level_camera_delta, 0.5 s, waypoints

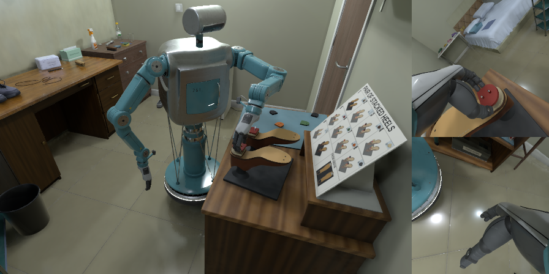R -375 1051 1094, -34 86 38, 42 50 -76, 96, tips 15 -12 123, 21 106 124, 4 106 125. L 148 566 795, 0 100 -1, 50 1 87, 47, tips 14 -14 124, 24 -76 125, 6 -76 125. Base. Camera 1476, 0 55 83, 100 -1 0

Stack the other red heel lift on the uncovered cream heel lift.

Rt500500500i500500500m500500500 L500510500500500500501t500501500i500499500m500499500 B500500500
